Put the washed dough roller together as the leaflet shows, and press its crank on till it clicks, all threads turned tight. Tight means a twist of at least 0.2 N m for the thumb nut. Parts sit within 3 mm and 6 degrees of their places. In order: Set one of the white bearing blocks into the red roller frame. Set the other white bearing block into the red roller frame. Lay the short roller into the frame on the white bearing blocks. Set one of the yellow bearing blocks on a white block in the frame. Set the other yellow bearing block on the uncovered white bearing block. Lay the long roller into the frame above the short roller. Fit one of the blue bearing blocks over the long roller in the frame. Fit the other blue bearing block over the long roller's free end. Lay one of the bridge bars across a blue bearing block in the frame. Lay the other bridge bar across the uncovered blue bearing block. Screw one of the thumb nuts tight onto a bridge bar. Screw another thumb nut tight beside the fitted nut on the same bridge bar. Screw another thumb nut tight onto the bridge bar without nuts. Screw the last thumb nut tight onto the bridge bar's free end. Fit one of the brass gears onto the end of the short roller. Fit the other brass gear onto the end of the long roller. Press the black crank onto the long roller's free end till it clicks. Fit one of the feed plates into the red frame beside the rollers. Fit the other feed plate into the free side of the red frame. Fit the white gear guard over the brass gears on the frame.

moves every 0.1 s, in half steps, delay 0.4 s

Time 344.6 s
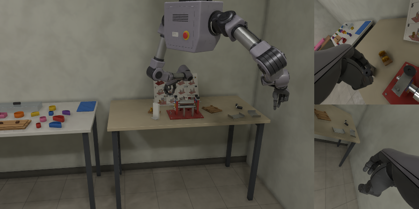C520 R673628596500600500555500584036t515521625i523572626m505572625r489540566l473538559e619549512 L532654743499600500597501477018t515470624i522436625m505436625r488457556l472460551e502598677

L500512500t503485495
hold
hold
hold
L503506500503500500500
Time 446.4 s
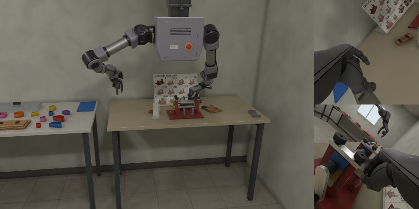C520 R577679777468594488413466465000t515542622i521555624m505551624r488543556l472540551e603608723 L429648730500600500478500402032t515486624i523421626m505456574r489460566l473463559e405568633

R500506502
R500506502
hold
hold
hold
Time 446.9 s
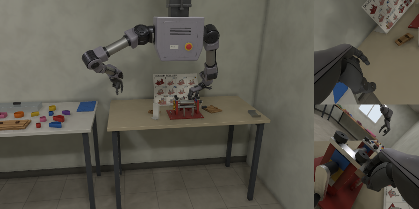C520 R577680776470595489412468465000t515542622i521555624m505551624r488543556l472540551e602609722 L429648730500600500478500402032t515486624i523421626m505456574r489460566l473463559e405568633

Rt501516493i499490495m500489493
Rt500499500i500499500m500499500
Ri500501500m500501500
hold
Rt500501499i500501499m500501499
Rt500500499i500501500
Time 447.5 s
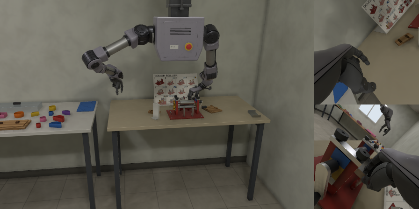C520 R577681776470595489412468465000t516541622i521555624m505551624r488543556l472540551e602609723 L429648730500600500478500402032t515486624i523421626m505456574r489460566l473463559e405568633

Rt500498500i500503500m500502500
Rm500502500
Ri500501500
R500496500t499498500m500503500r500499503l500499502
R500472500500500498500t499497501i500501501m500505500r500498506l500499504
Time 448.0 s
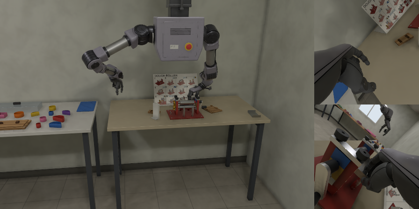C520 R577681776470595489412468465002t516539622i521558624m505553624r488543556l472540551e602609723 L429648730500600500478500402032t515486624i523421626m505456574r489460566l473463559e405568633

R500444500t499497502m500505501r500498506l500499504
R500412500t500497502r500499506l500499505
R500396500r500500504
R500398500r500500503l500499503
R500416500i500500501l500499502
